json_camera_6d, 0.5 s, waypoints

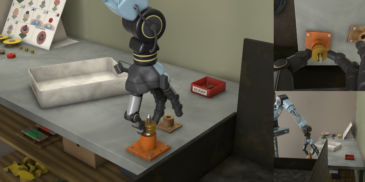R 30 83 1104, 5 89 45, 66 -37 65, 34, tips 0 -29 176, 30 96 176, 0 28 177, -30 97 175. Camera 603, -1 -92 -40
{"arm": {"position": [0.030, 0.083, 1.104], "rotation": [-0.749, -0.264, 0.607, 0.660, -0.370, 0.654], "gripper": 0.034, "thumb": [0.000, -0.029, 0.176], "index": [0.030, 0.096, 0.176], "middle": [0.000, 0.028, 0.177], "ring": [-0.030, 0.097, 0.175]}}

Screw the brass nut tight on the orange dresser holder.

{"arm": {"position": [0.032, 0.084, 1.104], "rotation": [0.149, -0.391, 0.908, 0.986, -0.009, -0.166], "gripper": 0.019, "thumb": [0.000, -0.012, 0.169], "index": [0.030, 0.096, 0.176], "middle": [0.000, 0.003, 0.168], "ring": [-0.030, 0.095, 0.176]}}
